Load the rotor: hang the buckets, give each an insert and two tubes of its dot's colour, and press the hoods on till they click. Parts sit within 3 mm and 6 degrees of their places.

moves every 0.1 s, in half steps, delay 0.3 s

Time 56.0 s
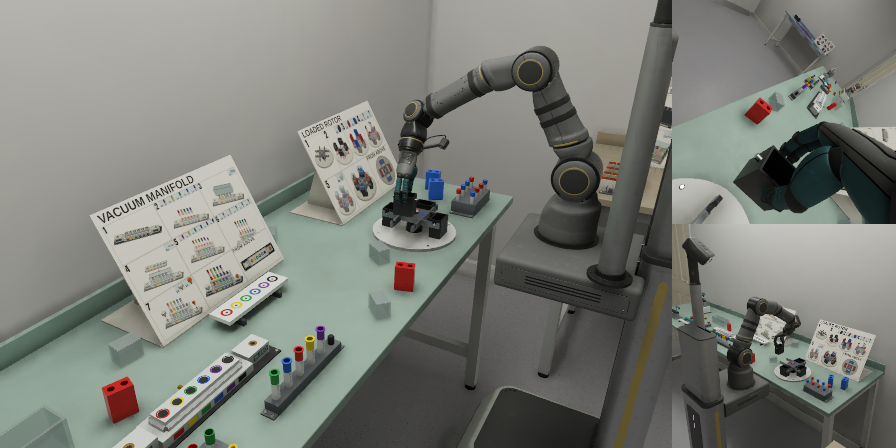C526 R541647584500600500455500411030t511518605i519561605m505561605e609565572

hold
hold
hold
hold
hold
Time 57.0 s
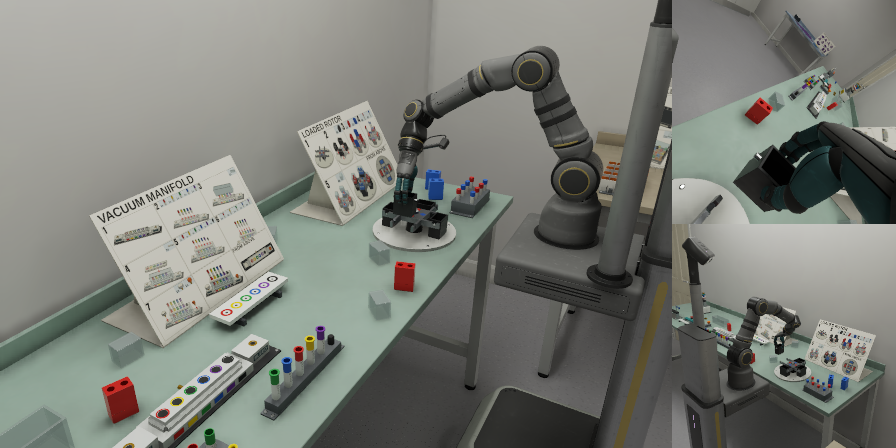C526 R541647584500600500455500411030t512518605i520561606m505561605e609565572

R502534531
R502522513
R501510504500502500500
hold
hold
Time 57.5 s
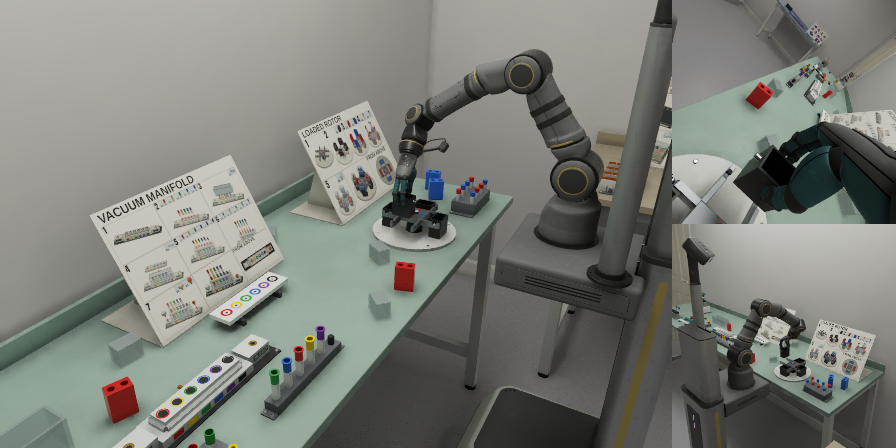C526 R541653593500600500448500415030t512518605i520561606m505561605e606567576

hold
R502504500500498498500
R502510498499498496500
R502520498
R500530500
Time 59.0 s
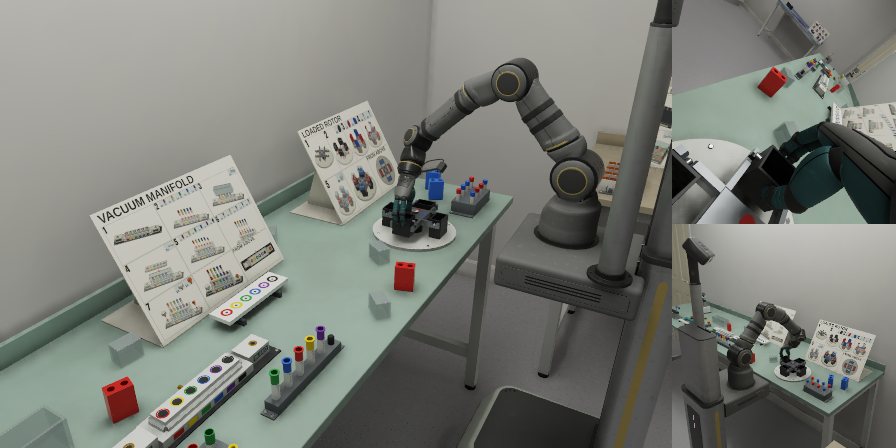C526 R542668594502600499448500415030t512518605i520561606m505561605e601573581

hold
hold
hold
Rt500504499i500497499m500498499
Rt500499500i500499500m500499500
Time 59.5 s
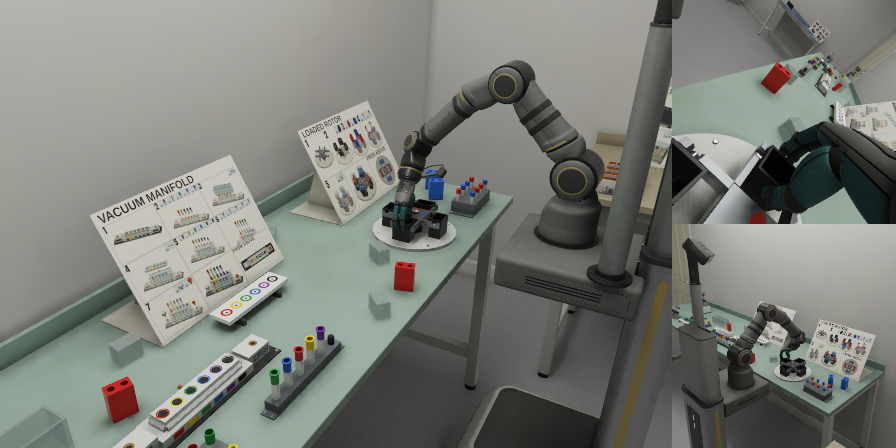C526 R542671594502600499448500415030t512519604i520561606m505561605e600574582

Ri500501500m500501500
Rt500499500i500502500m500502500
Rt500498500i500503500m500502500
Rm500502500
Rt500498500
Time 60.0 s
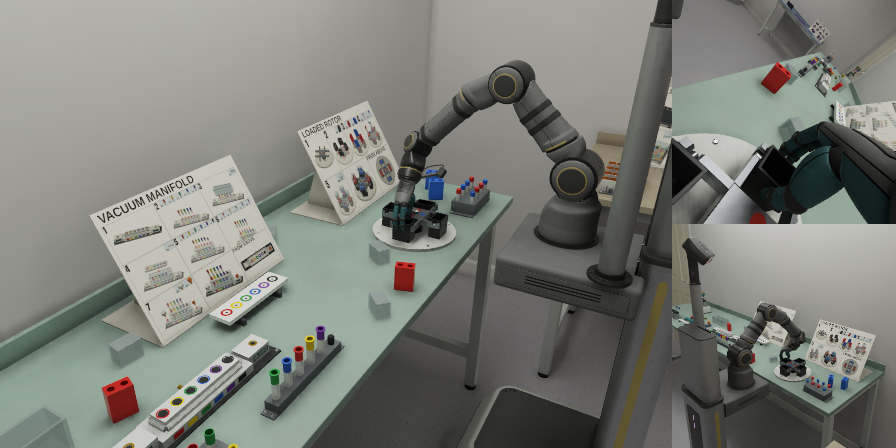C526 R542671594502600499448500415033t512517605i520562606m505562605e600574582

hold
Rt501499500
hold
R500492500
R500480500i500499500
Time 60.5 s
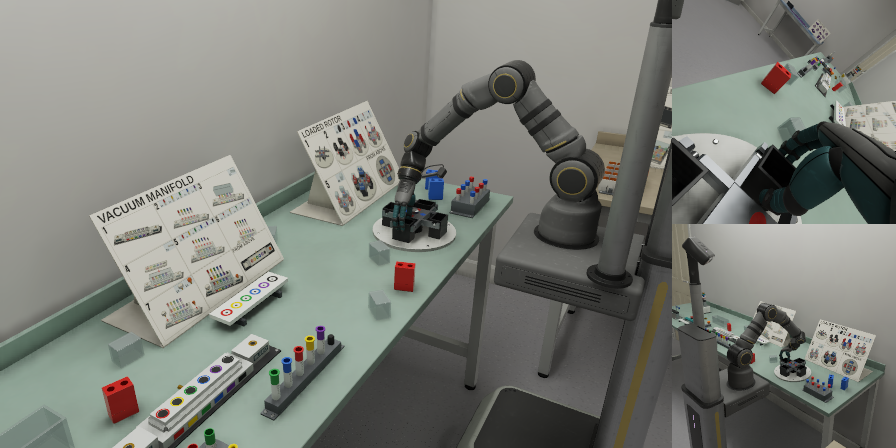C526 R542671594502600499448500415037t512515604i520565606m505565605e600574582

R499456496500498500500
R498426487
R497410465500494500500
R495412434500490500500
R492434398500486500500
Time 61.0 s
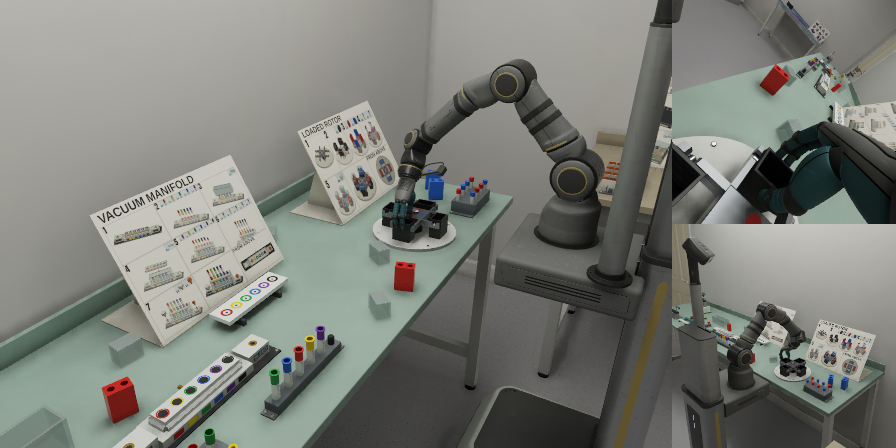C526 R542668593502600499448500415037t513515604i520564606m505565605e601573581

R487462369502482502500
R487482349502478502500
R487494340500476502500
R487498338500476502500
R487502340500478502500
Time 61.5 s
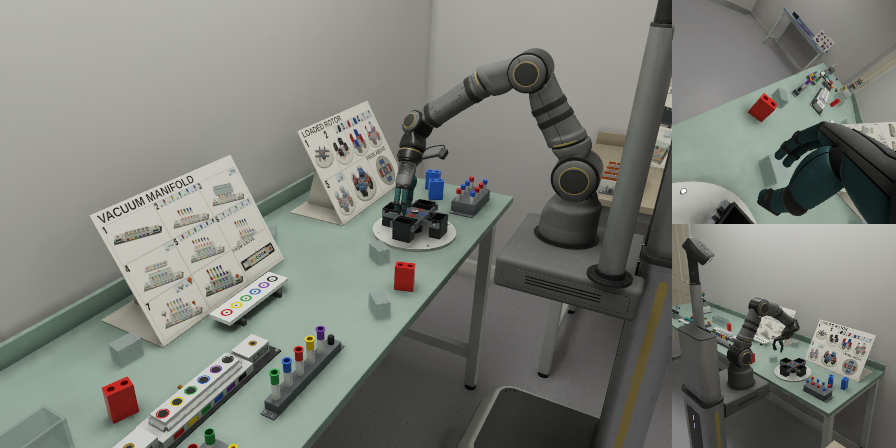C526 R540653579501600499454500411037t513515604i520564606m505565605e607566572

R486512354500480502500
R490530378500482502500e471510470
R493540413500486500500
R496542448
R497530475
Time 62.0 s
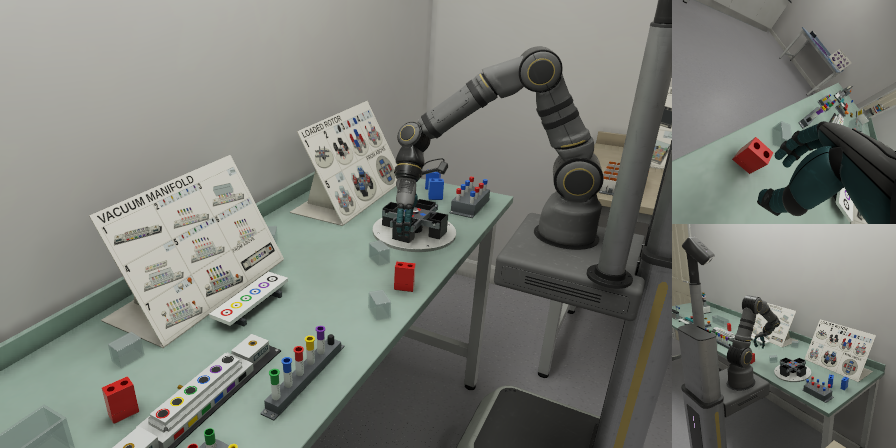C526 R537653547500600500469500405037t513515604i520564606m505565605e608564564

R500518492
hold
hold
hold
hold
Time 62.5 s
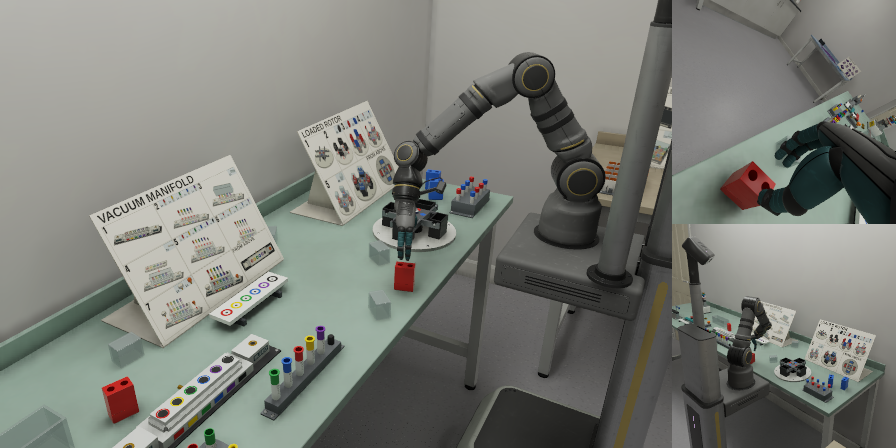C526 R536660535500600501475501403037t513515604i520564606m505565605e603566561

hold
hold
hold
hold
hold
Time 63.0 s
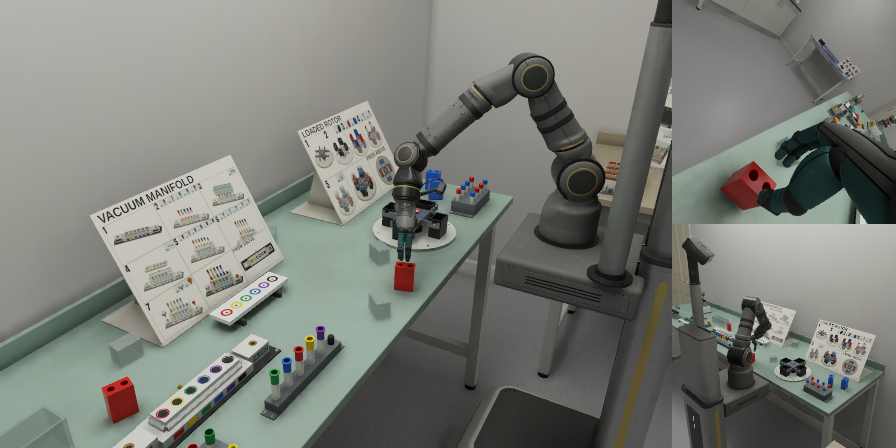C526 R536661535500600500475500403037t513515604i520564606m505565605e602566561

hold
R500504500498500502500
R498510500
R498524500
R498536500
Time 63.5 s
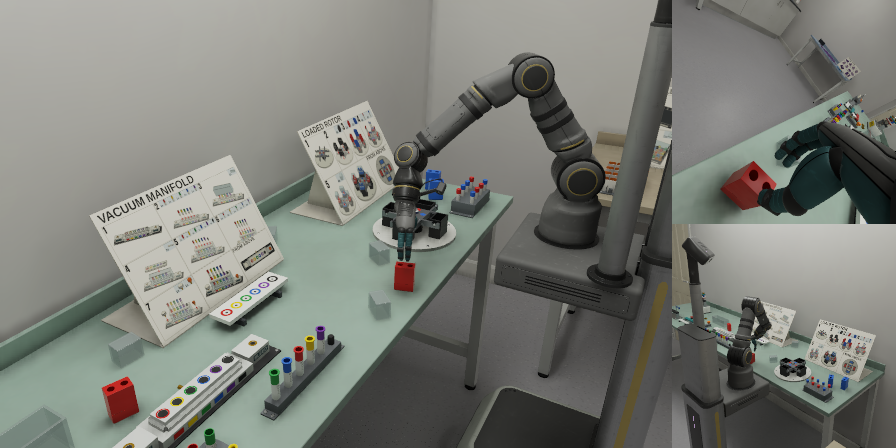C526 R536660535500600500475500403037t513515604i520564606m505565605e602566561

R500544502
R502544502
R502536502
R500526502
R500514502
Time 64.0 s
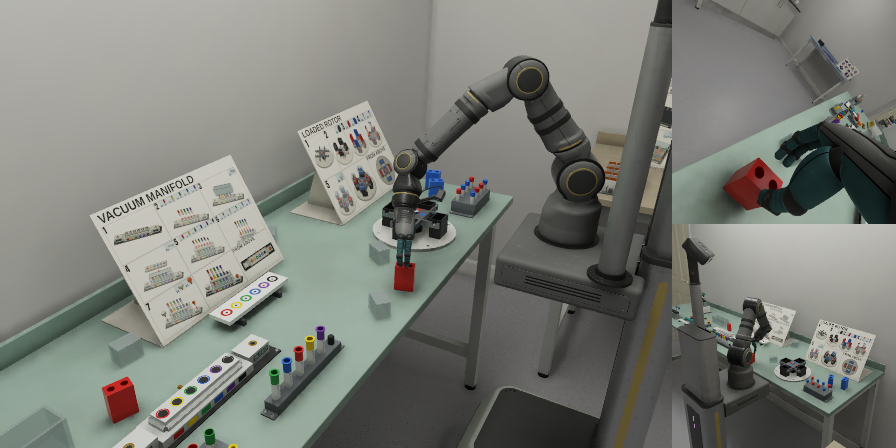C526 R536666534499600499475499403037t513515604i520564606m505565605e600568562

hold
hold
hold
hold
hold
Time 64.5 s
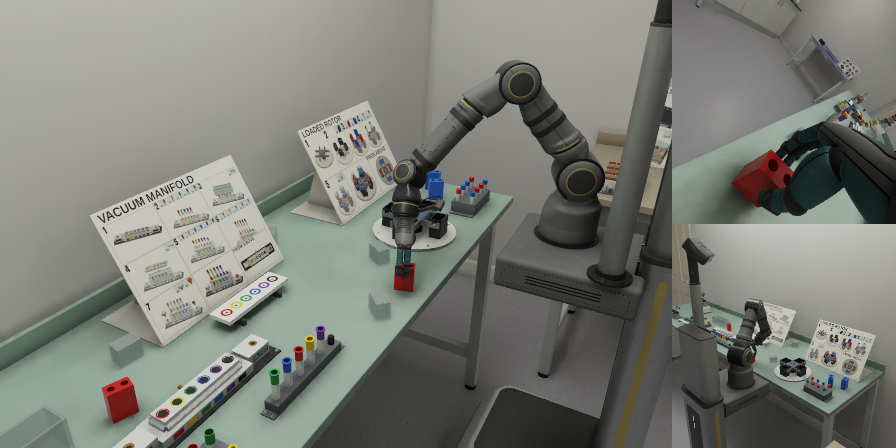C526 R536671534499600499475499403037t513515604i520564606m505565605e597570563

hold
hold
hold
Rt500503500i500496500m500496500
Rt500509500i500490500m500491500
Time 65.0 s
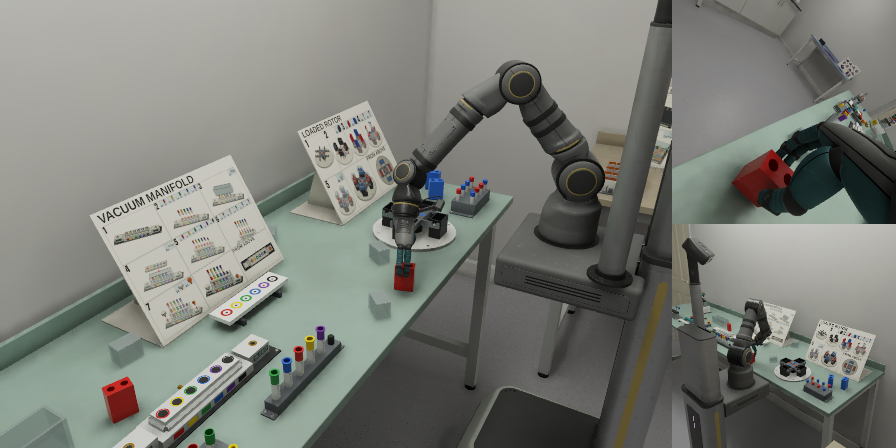C526 R536671534499600500475499403037t513515604i520564606m505565605e597570563

Rt500512500i500487500m500488500
Rt500511500i500493500m500489500
Rt500501499i500497499m500499499
Rt501506498i499496498m500499498
Rt501511497i499494498m500497498
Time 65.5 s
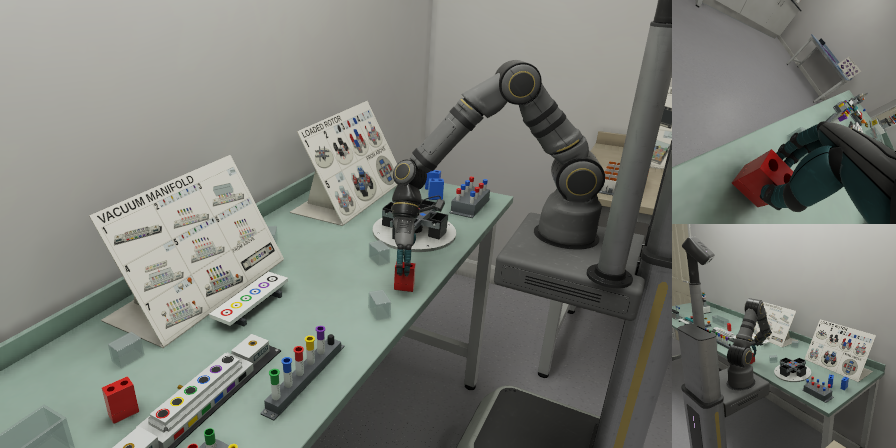C526 R536671534499600500475499403024t513520605i520556606m505557606e597570563

Rt501512497m500496498
R502496502m500495498
R501482504
R502460513
R503424537500504500500
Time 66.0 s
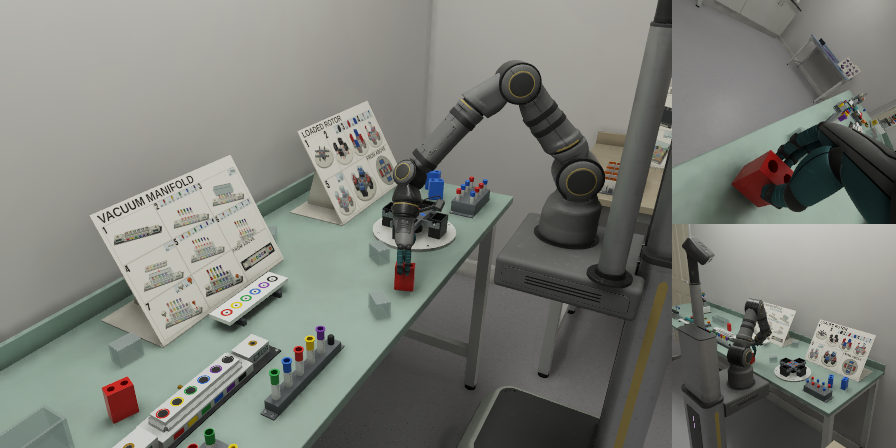C526 R536671534499600500475499403023t512520605i520555606m506556605e597570563

R507394569500510500500
R511376610500516500500
R514380644500520498500
R516406666500522498500
R516440677500524498500
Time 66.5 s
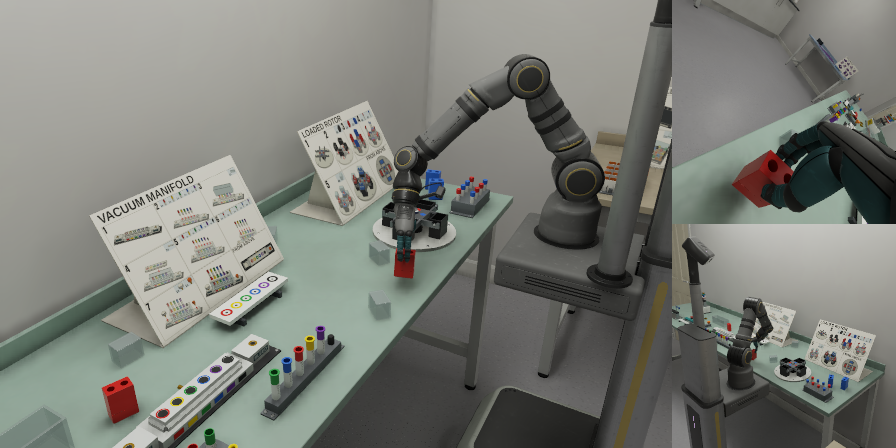C526 R536661539499600500473499404023t512520604i520555606m506556605e603566563

R515470678500526498500
R514494672500524500500
R513520649500522500500
R511538618500516500500
R507546575
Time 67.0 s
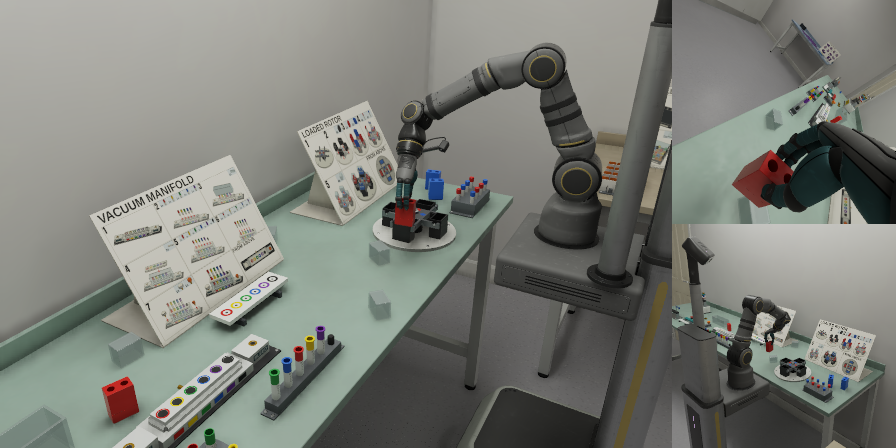C526 R539644571500600500458500409023t512520604i520555606m506556605e612563568

R504542540500506500500t502511498i499493498
R503526517
hold
hold
R500500500
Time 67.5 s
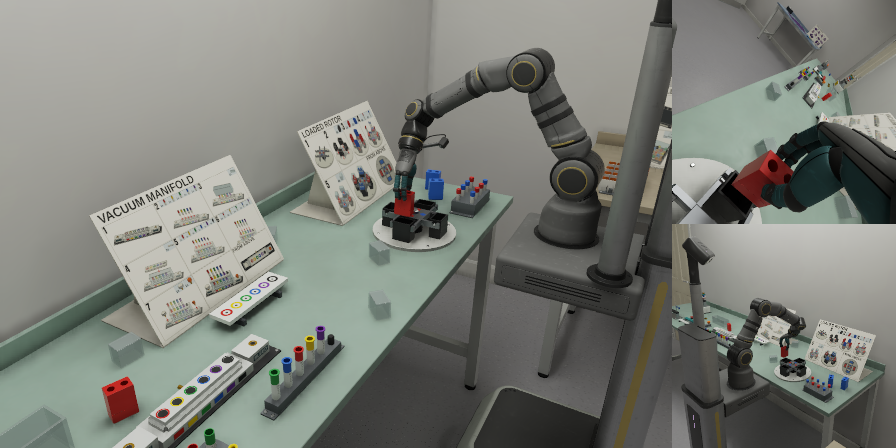C526 R541650593500600499449499414023t513520604i520555606m506556605e607567576

hold
hold
hold
hold
hold
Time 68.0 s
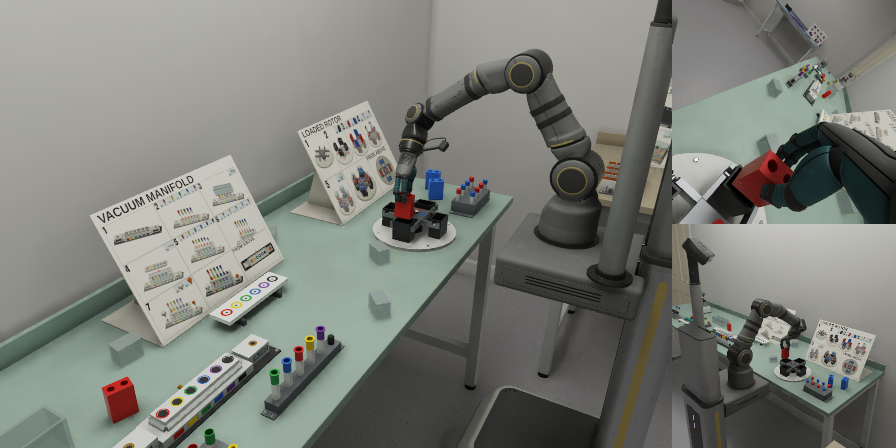C526 R541652594500600499448499415023t513520605i520555606m506556605e607567577

R500504500503504496500
R500510498503506495500
R500524498
R500534500
R500542502e481514502
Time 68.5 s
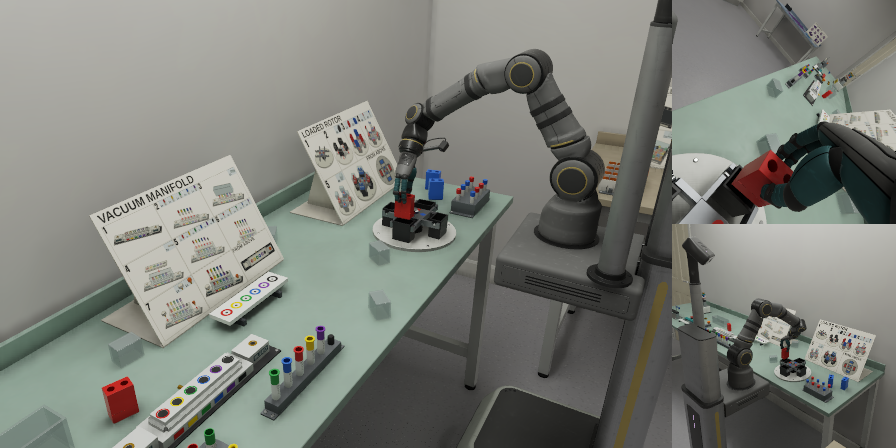C526 R541652594500600500448500415023t513520605i520555606m506556605e607567577

R500546502
R500546500t502511497m499496499
R502546500
R502536500
R502526502
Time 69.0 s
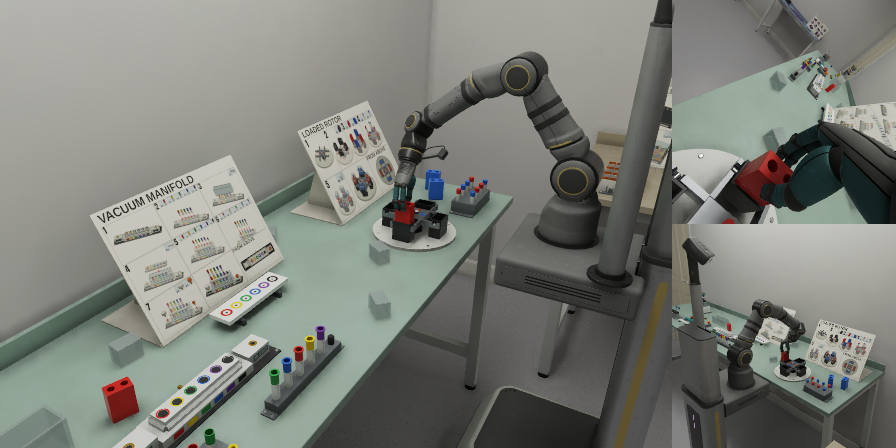C526 R541658594502600501446502416023t513520605i520555606m506556605e604569577

R500514502
hold
hold
hold
hold
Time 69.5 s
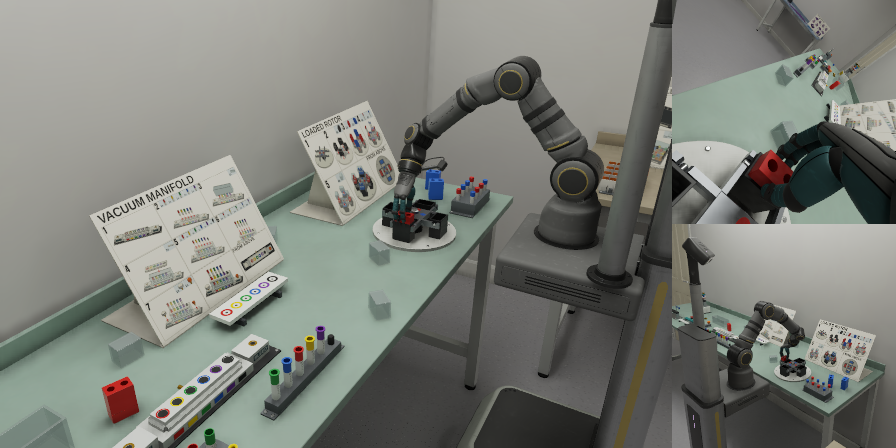C526 R541666593502600501446502416023t513520604i520555606m505556605e602572579

hold
hold
hold
hold
hold
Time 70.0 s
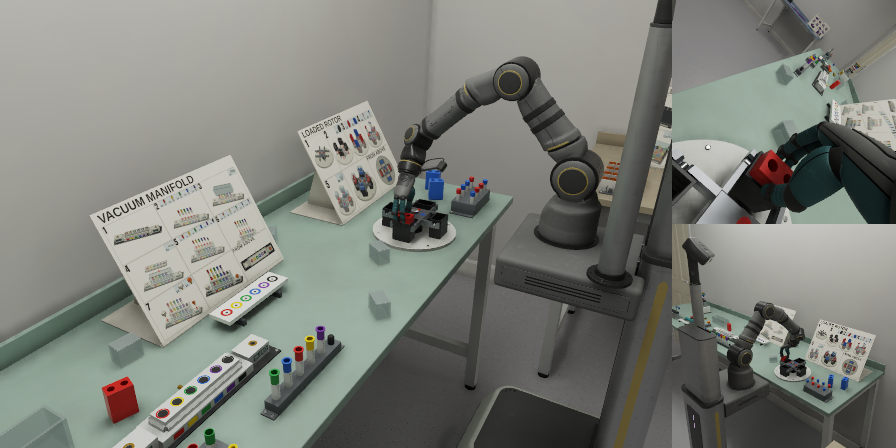C526 R541666593502600501446502416023t513520604i520555606m505556605e601572579

hold
hold
hold
Rt501511498i499494499
Rt500505499i499497499m500498499
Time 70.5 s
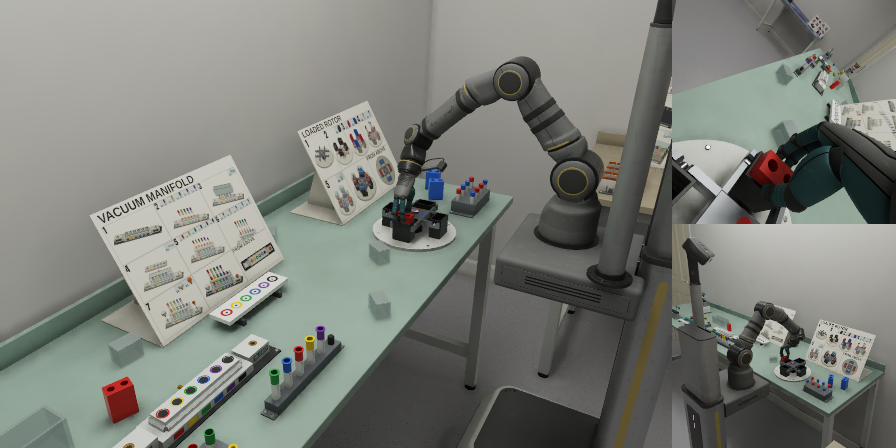C526 R541666593502600501446502416023t513520604i520555606m505556605e601572579

Rt500499500i500500499m500501500
Ri500501500
Rt500499500i500502500m500502500
Rt500498500i500502500m500502500
Rt500497500i500503500m500503500
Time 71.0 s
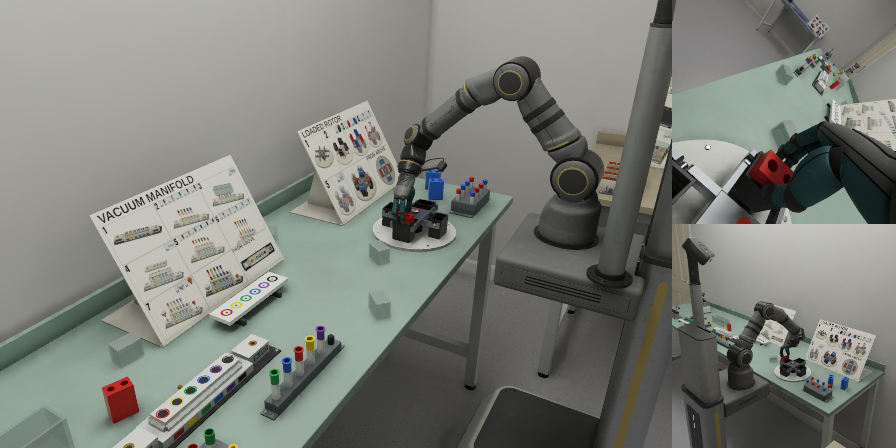C526 R541666593502600501446502416025t513519605i520556605m505557605e601572579

Rt500495500i500507500m500506500
hold
Rt500498500
hold
hold
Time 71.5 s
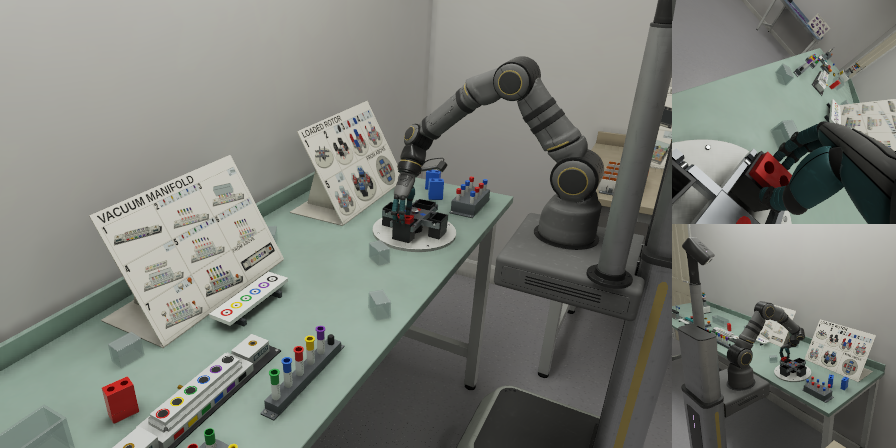C526 R541666594502600501446502416033t513516605i520561606m505561605e601572579

R500498500
R500490500
R500478500
R503456507500506500500
R507432516500514500500
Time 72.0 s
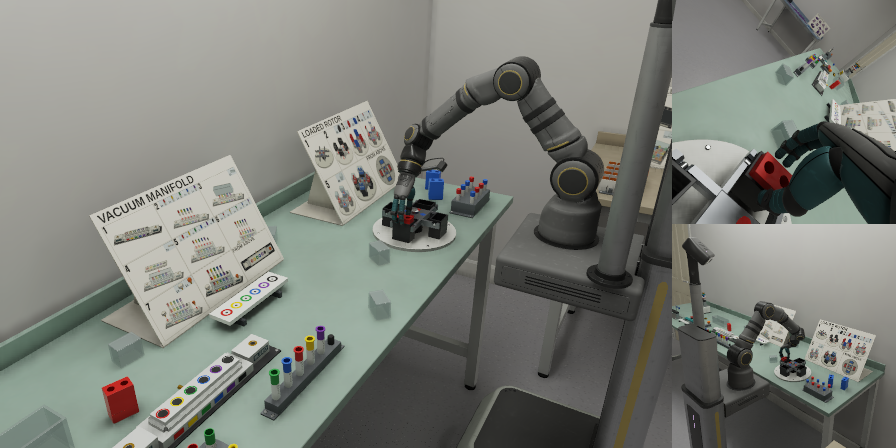C526 R541666593502600501446502416038t513514605i520565606m505564605e601572579

R515424538500532500500
R523434560500552500500
R530456584500572502500
R539478602500588502500
R543490613500598502500
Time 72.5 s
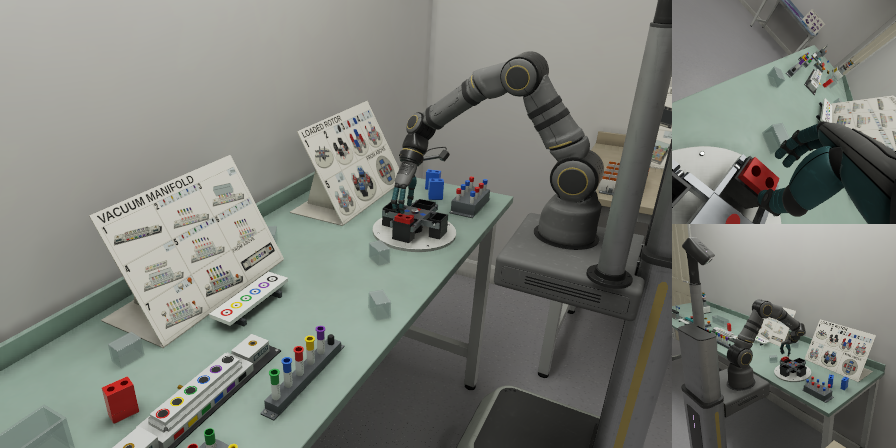C526 R542657596502600501440502420038t513514605i520565606m505564605e606568577

R544496617500602500500
R544498619500602500500
R544500619500602500500
R543500613502598500500
R538500604502592500500
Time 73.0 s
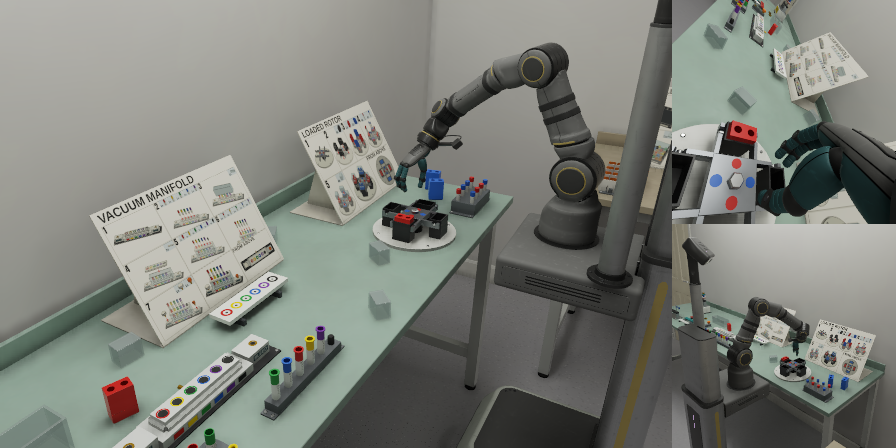C526 R549651615501600499406501467038t513514605i520565606m505564605e615563575

R532500584502574500500
R522498562502554500500
R513500537502532500500
hold
hold
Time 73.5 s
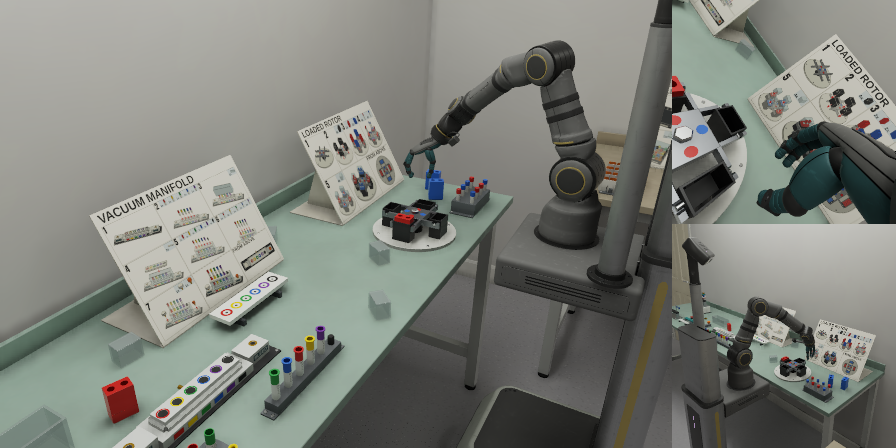C526 R558651637501600499406501533038t513514605i520565606m505564605e617563575

hold
hold
hold
hold
R498498500
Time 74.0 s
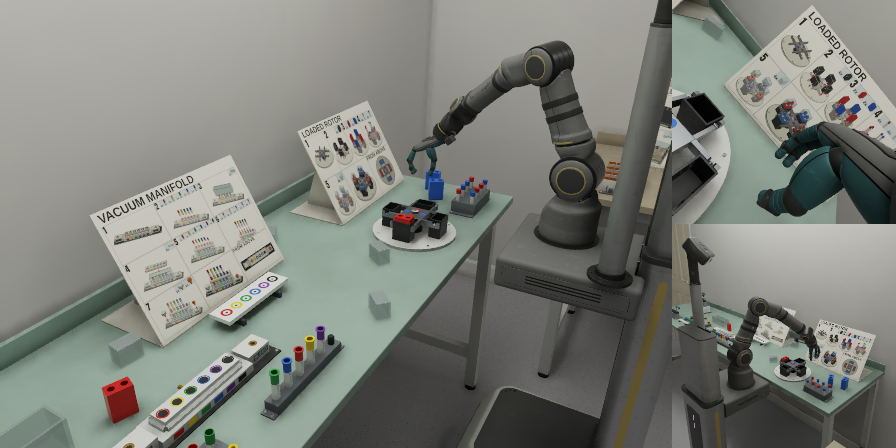C526 R559651642500600499411501546038t513514605i520565606m505564605e617563575

hold
hold
R500500500
hold
hold
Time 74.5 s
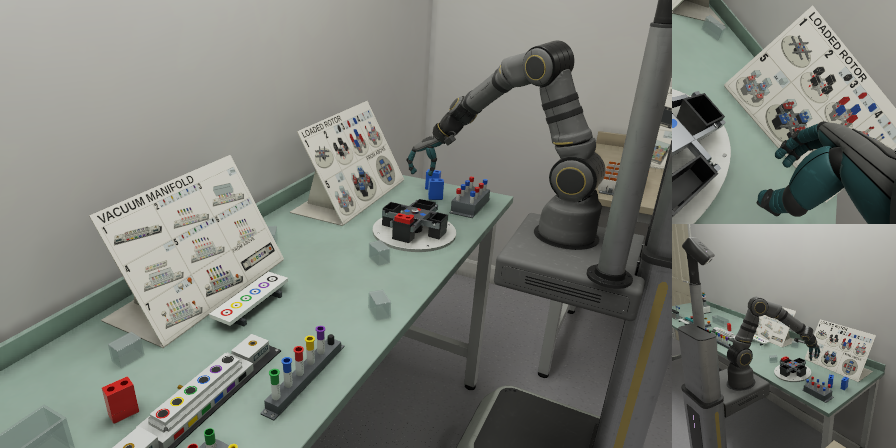C526 R559651642500600499411501546038t513514605i520565606m505564605e617563575

hold
hold
hold
hold
hold
